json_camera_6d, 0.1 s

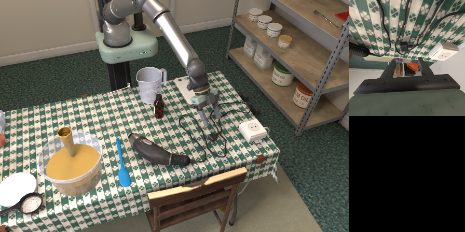R 156 14 1195, 33 90 29, 77 -44 46, 60. Base. Camera 965, 1 -71 -70
{"arm": {"position": [0.156, 0.014, 1.195], "rotation": [-0.541, -0.075, 0.838, 0.773, -0.437, 0.460], "gripper": 0.060}, "base": [0.000, 0.000, 0.000]}

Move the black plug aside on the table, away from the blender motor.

{"arm": {"position": [0.153, 0.032, 1.207], "rotation": [-0.548, -0.080, 0.833, 0.767, -0.445, 0.462], "gripper": 0.050}, "base": [0.000, 0.000, 0.000]}
